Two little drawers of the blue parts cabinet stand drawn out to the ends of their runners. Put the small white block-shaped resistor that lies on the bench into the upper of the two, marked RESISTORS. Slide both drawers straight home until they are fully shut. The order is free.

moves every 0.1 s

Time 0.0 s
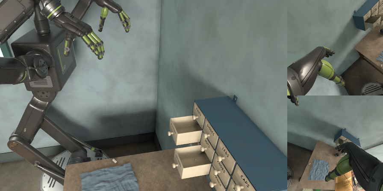C534 R448571422500600500600500498096t515488623i521606624m504606625r487607622l472604602e380563375 L466569487501600500400501501096t515512623i521394624m504394625r487393622l472396602e437535563

R499499501 L499499501
Rm500498500
Ri498500500m500481499r500489501l500498501
Ri496500500m500456485r500458494l502476507
R499499502i495500500m502444462r502436467l506446496
Rm502458456r503448447l507438468 L499499502
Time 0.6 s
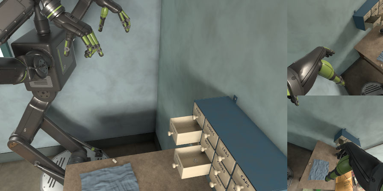C534 R448571422500600500600500498081t515488623i517606624m504562610r488564614l474578609e380563374 L466569487500600500400500501096t515512623i521394624m504394625r487393622l472396602e437535563

Ri498500500m502481468r502475456l504461454
Rl502488462
Rm500499494l500500484
Rt500501500i499499500m500500495r500501495l501501494
R501502501t500511501i499489501
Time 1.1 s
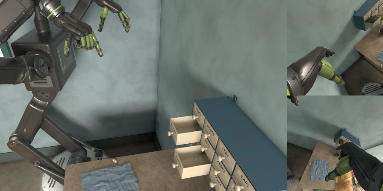C534 R448571422500600500600500498070t515489623i515604624m506543575r490539568l479539560e380563374 L466569487500600500400500501096t515512623i521394624m504394625r487393622l472396602e437535563

R503508500500499500500t500514501
R508520499499497500500t500515501i500485501
R513532498499496500500t500513500i501487500
R516542498499495500500t499513500i500487500
R517548498499494499500t500513500i500488500
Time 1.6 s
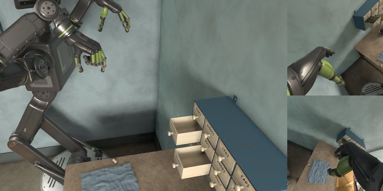C534 R454584420500600499600500504040t515509624i515584625m506543574r490540567l479539559e384572371 L466569487501600500400501501096t515512623i521394624m504394625r487393622l472396602e437535563

R516550498499494499500t500512500i500488500
R515552499499494500500t500510500i500488500
R513553499499494500500t500509500i500488500
R512553500499494499500t500509500i500495500
R510551501498494499500t500503500i500495500
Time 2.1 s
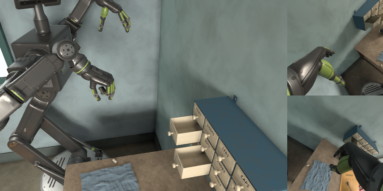C534 R463616419501600498599499517014t515526625i515567625m506543574r490540567l479539559e390596366 L466569487500600500400500501096t515512623i521394624m504394625r487393622l472396602e437535563

R509553501498493499500t500503500e501551504
R507554502499493500500t500502499i500495499e495549506
R505553502499494500500t501511497i501488497m500500498r500500497l500500498
R504553503499494499500t500504499i500496499m500501500r500500499l500499500
R502554504499494499500t501508498i501493498m500500498r500501498l500500499
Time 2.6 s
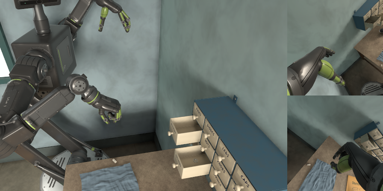C534 R467646420502600496596499529003t515533623i516558624m506544573r490540565l479539559e387621370 L466569487500600500400500501096t515512623i521394624m504394625r487393622l472396602e437535563

R500554504498494499500t500496502i499507502m500500502r500500501l500500501
R499554505498494499500m500500501l500500501e483515507
R497554505499494499500t499495502e486494499
R495553506499494500500e493484494
R494552507499494500500e501487495
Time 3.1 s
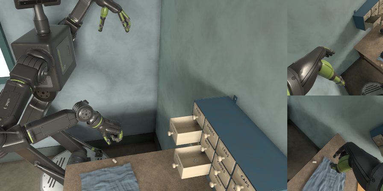C534 R466676422503600494592500540010t515529625i515564626m506544574r490540566l478539559e380625372 L466569487500600500400500501096t515512623i521394624m504394625r487393622l472396602e437535563

R493553507499494499500e504493497
R491550507499494499500e504501500
R490546507499495499500e501511504
R491534506499496499500e500512505
R494522504500497500500e502506502
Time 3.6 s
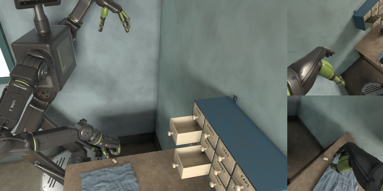C534 R462699425505600492588500548010t515529625i515564626m506544574r490540566l478539559e381627373 L466569487500600500400500501096t515512623i521394624m504394625r487393622l472396602e437535563

R496511502e503500500
hold
R499499501
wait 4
R499498501
hold
R500498501
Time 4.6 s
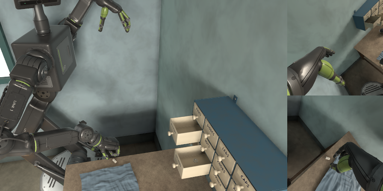C534 R461701425504600493587500549010t515529625i515564626m506544574r490540566l478539559e382627373 L466569487500600500400500501096t515512623i521394624m504394625r487393622l472396602e437535563

hold
hold
R500503503
R502507505
R504513507
R506518508
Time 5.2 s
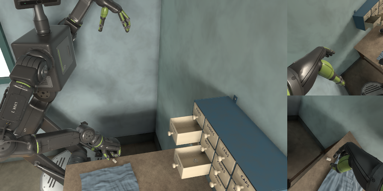C534 R462704426504600493587500549010t515529625i515564626m506544574r490540566l478539559e382632375 L466569487500600500400500501096t515512623i521394624m504394625r487393622l472396602e437535563

R504518507e505515508
R502515504e506506503
R500510502
R499506500
R499502501
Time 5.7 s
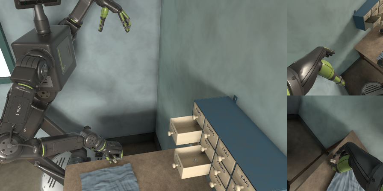C534 R464712428504600493587500549010t515529625i515564625m506544574r490540566l478539559e384637377 L466569487500600500400500501096t515512623i521394624m504394625r487393622l472396602e437535563

R498502500
hold
Rt500506500i500495500
hold
Rt500507500
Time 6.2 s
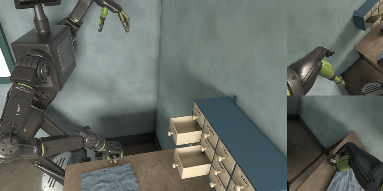C534 R464712429505600493587499549004t515533625i515562626m506544574r490540566l478539559e384637377 L466569487501600500400500501096t515512623i521394624m504394625r487393622l472396602e437535563

R498502500t500506500i501493500
Rt500506500i501493500
R497502500499500501500t500506499i501492499
Ri501491498
R497502499t501505498i502490497m500500499l501500499
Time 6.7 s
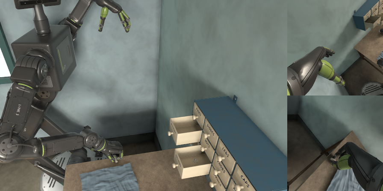C534 R464712429505600493587499549000t515538625i515559627m506544574r490540566l478539559e384637377 L466569487500600500400500501096t515512623i521394624m504394625r487393622l472396602e437535563

R497501499t501507497i502488496m500500497r500500497l501500497
Rt501508497
R498498500t501510497i502489497m500500497r500500497
R498494500t501509497m500500497r500500497l501500497
R499488501m500500497
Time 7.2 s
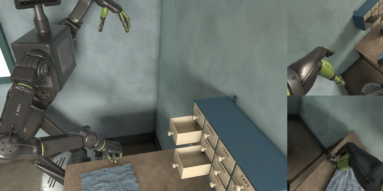C534 R464710428504600492587500549000t515538624i516557627m506544570r490540562l479539555e384636377 L466569487500600500400500501096t515512623i521394624m504394625r487393622l472396602e437535563

R500480501
R500474501i501490497m500500497r500501497l500501498
R500477501
R499485501
R499492501m500501498r500501499l500501499
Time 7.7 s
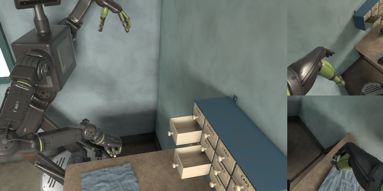C534 R464701428504600492587500549000t515538624i516557627m506544566r490540559l479540553e385630373 L466569487500600500400500501096t515512623i521394624m504394625r487393622l472396602e437535563

hold
hold
Rt501509498r499501499
R500498501
R503494499500501499500
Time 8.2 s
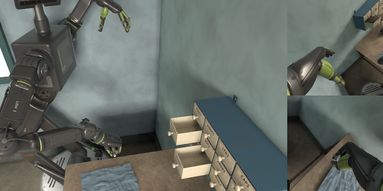C534 R464700428504600492587500549000t515538625i516557627m506545565r490542558l479541552e385629373 L466569487500600500400500501096t515512623i521394624m504394625r487393622l472396602e437535563

R506488496500503499500
R511477492500506499500
R516468488500509499500
R521459484500512499500
R523454483500513498500
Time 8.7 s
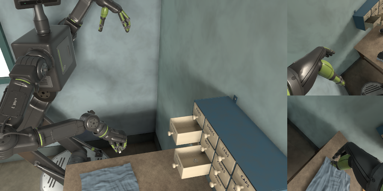C534 R471687423505600492593498537000t515538625i516557627m506545565r490542558l479541552e388623371 L466569487500600500400500501096t515512623i521394624m504394625r487393622l472396602e437535563

R523452483500514498500
R523451482500514498500
R522452482500513498500
R522452482500513498500
R523451482500514498500
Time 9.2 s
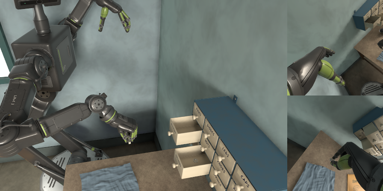C534 R484661412507599491599494512000t515538625i516557627m506545565r490542558l479541552e394618370 L466569487500600500400500501096t515512623i521394624m504394625r487393622l472396602e437535563

R523453482500514498500
R524453483500513498500
R525453483500513498500
R527454483500513498500
R530455483500514498500
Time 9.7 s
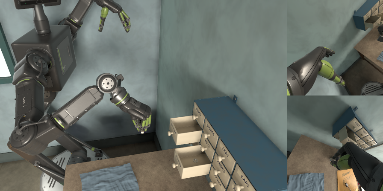C534 R499634401508599491598491484000t515538625i516557627m506545565r490542558l478541552e410622374 L467569487501600500400501501096t515512623i521394624m504394625r487393622l472396602e437535563

R533457484500514498500e546499519
R536460485500513498500e544489518
R540466487499513498500e539476515
R544470487499514498500e536471516
R543477490500513497500e533473518 L498499501
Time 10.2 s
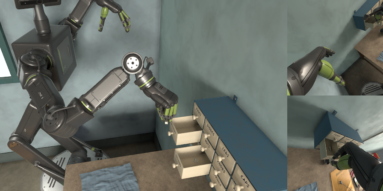C534 R521616393507599490591489460000t515538625i516557627m506545565r490542558l478541552e433613384 L467569487501600500400501501096t515512623i521394624m504394625r487393622l472396602e437535563

R539485493499511497500e530479520
R529492496499508498500e522486517
R518495498499504498500e512491510
R507497500499502498500e505496504
R501499501e501500501
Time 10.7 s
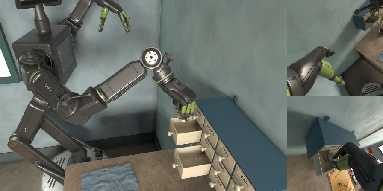C534 R533613391508599488586487451000t515538625i516557627m506545565r490542558l478541552e443605391 L467569487500600500400500501096t515512623i521394624m504394625r487393622l472396602e437535563

hold
hold
R499504501
R499511501
R499520501
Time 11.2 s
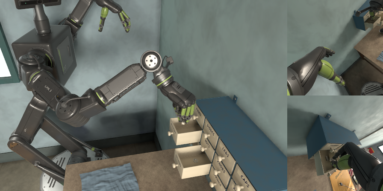C534 R533617391508599488586487451000t515538625i516557627m506545565r490542558l478541552e442607390 L467569487500600500400500501096t515512623i521394624m504394625r487393622l472396602e437535563

R500525501
R500524501
R500520501
R499514502
R499509502t501507498i501493498
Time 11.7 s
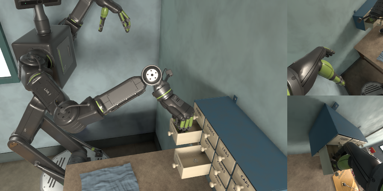C534 R533628391508599488586487451000t515538625i516557627m506545565r490542558l478541552e440612389 L467569487500600500400500501096t515512623i521394624m504394625r487393622l472396602e437535563

Rt500503499i500498499
R500500501t500499500i500501500
Rt500497500i500503500
Rt500495500i500505500
Rt500494499i499506499m500500502r500500503l500499503
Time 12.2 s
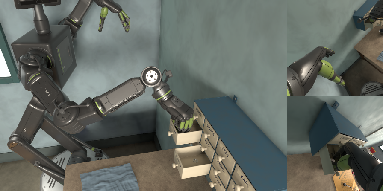C534 R533629391509599488586486451002t515535625i516559626m506545565r490542558l478541552e439613389 L466569487501600500400501501096t515512623i521394624m504394625r487393622l472396602e437535563

Rt500497500i499506499m500497505r500500504l500499504
Rt500499500i499504499m500498505r500499503l500499503
R500498502t499499500m500500503r500500502l500500502
R499493502m500500502r500500502l500500502
R499485502m500500502r500500502
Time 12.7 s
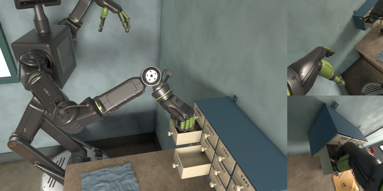C534 R533628391509599488586486451006t515532624i515563625m506543571r490541563l478540557e439612389 L467569487500600500400500501096t515512623i521394624m504394625r487393622l472396602e437535563

R497472502501500500500m500500502r500500502
R494464501502500498500t499505500i500497500m500500503r500499503l501499502
R487467499503500496500t500505500l501499502
R481476496505501494500t500505500i500496500
R471490493508502491500t500505500i500496500e471510479
